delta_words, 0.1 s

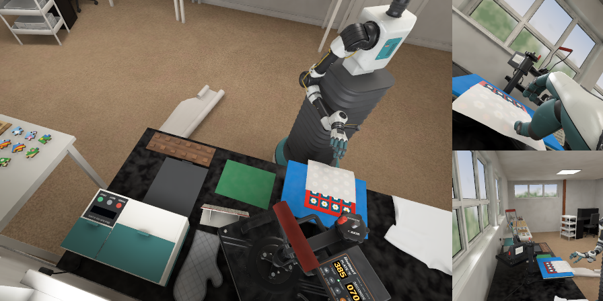R 597 959 638, -22 61 -76, -18 -79 -59, 46, tips 15 16 125, 24 77 125, 6 77 125, -10 40 66, -22 39 60. Base. Camera 1124, 4 83 56, 100 -4 0

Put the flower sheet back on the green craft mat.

R down 5 open 1t500500500i500500500m500500500r500501500l500500500 B500500500
